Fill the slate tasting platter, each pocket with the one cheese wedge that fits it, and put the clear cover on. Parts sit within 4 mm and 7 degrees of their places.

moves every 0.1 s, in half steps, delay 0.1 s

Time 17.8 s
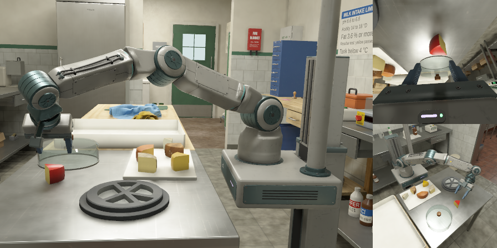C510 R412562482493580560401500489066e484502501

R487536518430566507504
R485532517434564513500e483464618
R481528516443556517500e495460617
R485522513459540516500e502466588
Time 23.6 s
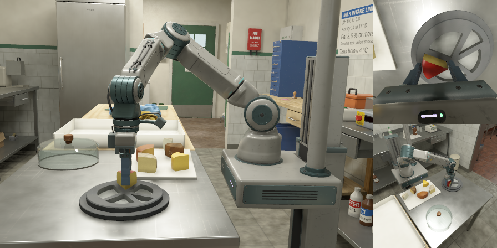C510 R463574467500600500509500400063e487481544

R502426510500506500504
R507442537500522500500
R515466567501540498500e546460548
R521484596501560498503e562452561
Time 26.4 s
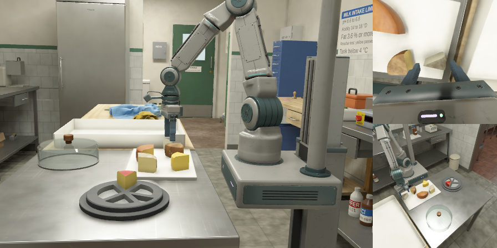C510 R485571572500600500471500596070e545448564

R498530499500498500497
R501518498502500501500
R500508500500500500497
R500502500500500500500
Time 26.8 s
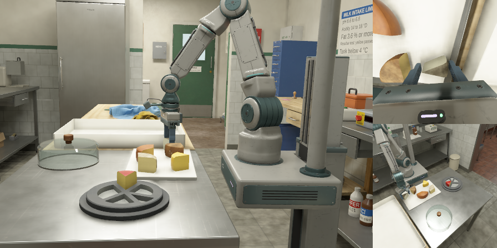C510 R485577572500600500470500596061e541450569

R500500500500500500497
hold
R500498500500500500496
R500496500
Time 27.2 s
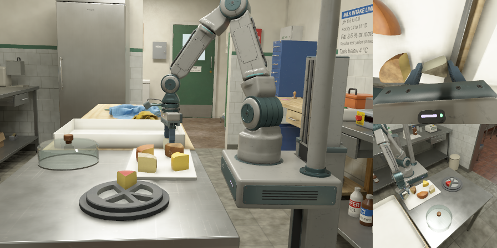C510 R485577572500600500470500595058e541450569

R500480500500494500500
R500460496500486500500
R497434474500464500500
R495418446500440500500
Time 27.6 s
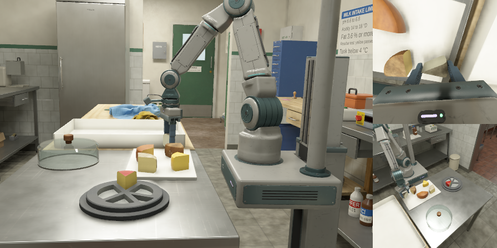C510 R485571571500600500463500593057e544449566

R492430410502420501500
R490458382500408500500
R488482372500398500500
R488494372500394500500e489502499
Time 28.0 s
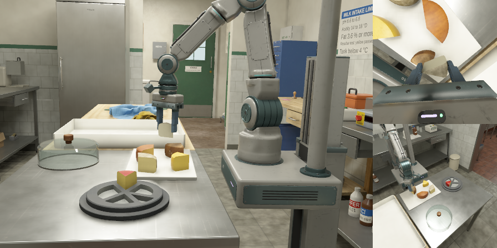C510 R483559551500600500417500556057e551444550

R490500373500392500500e472508531
R487502379498392499500e453514546
R488502381498392499500e436520549
R488500381498392499500
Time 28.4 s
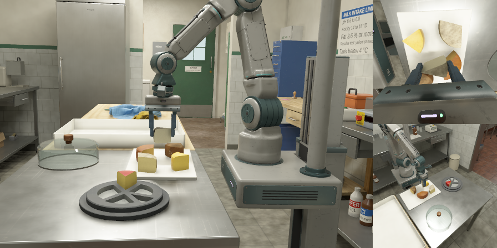C510 R482558528500600501401500489057e546446553

R489500384498392499500
R489502384497394501500
R490502382499394502500
R491500380500394500500
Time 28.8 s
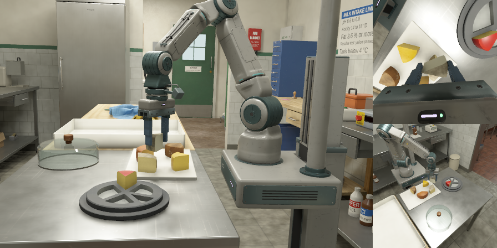C510 R479559500500600500446500416057e527453560

R490500378500394500500
R489502375498394499500
R489502370497396501500
R490506369499400502500
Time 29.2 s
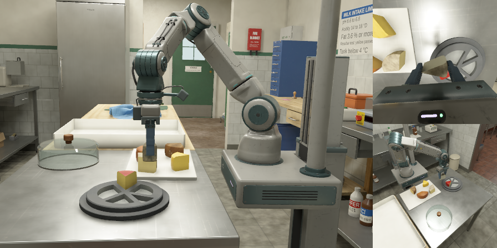C510 R477559474501600501522500402057e504465553

R491516374499412502500
R491530389500428500500
R492544428500450500500
R498552468497472501500
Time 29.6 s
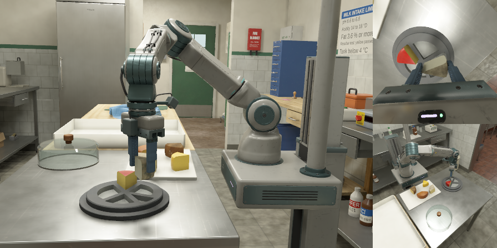C510 R475563449501600501573500432057e488480535

R499540493497488501500
R500522500
R500508500
hold
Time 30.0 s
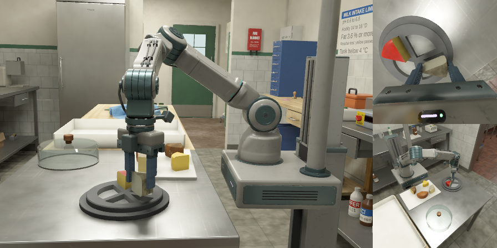C510 R475570447500600500579500439057e485486530

hold
hold
R501508503
R500516504e492512503
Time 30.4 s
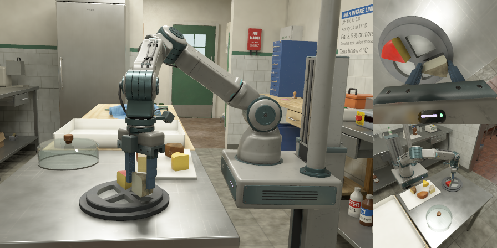C510 R475571447500600500579500438057e485486530

R500520504
R499520502
R499516502
R500514500
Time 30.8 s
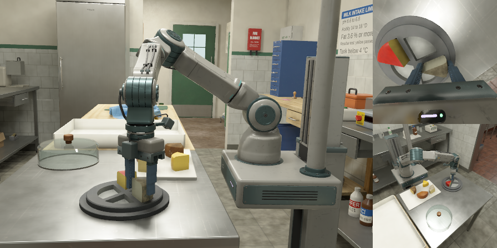C510 R475575447500600500579500438057e483488531

R500508500
hold
hold
R499500502500500500506
hold
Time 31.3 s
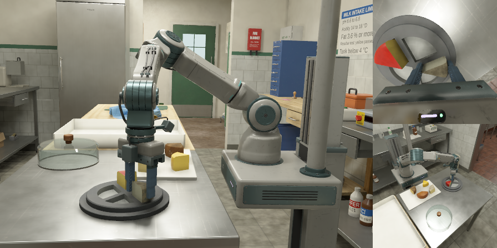C510 R475576447500600500579500438057e483489530

hold
hold
R500496500
R500478500
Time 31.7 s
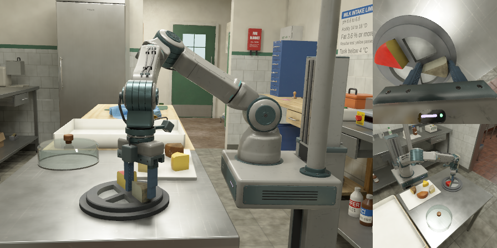C510 R475576448500600500579500438063e483489530

R501456503
R504438515500506500503
R505434536500512500507
R513448575500524500500
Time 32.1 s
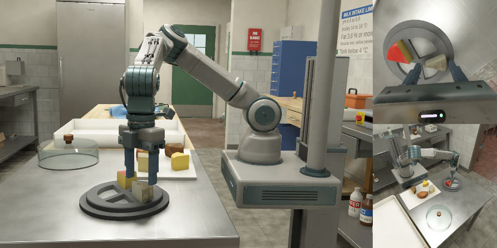C510 R475567450500600500577500436070e485484532

R520468611500536500500e547444598
R524486631500544500500
R524496636500550500500
R526500636501554498500
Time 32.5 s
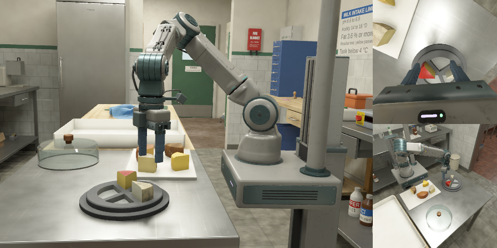C510 R479561473500600500557500418070e495473551

R526498636501556498500
R525498638501556498500
R524500636500558500500e606468579
R524500636500558500500e609476574
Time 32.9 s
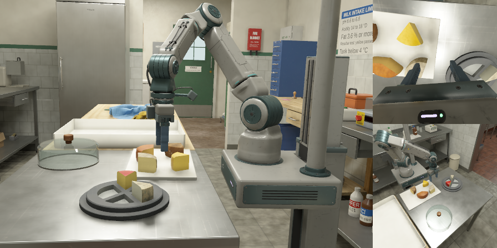C510 R484561502500600500520500402070e515462570

R523500637500556500500
R525500638501554498500
R524506636501550498500
R522518626503542499500
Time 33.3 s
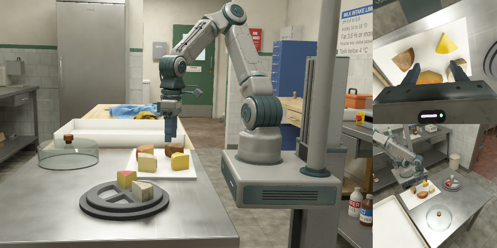C510 R489561530500600500479500402070e539458585

R519528609502534501500
R512534572500524500500
R507534537501514498500
R501522512503506499500
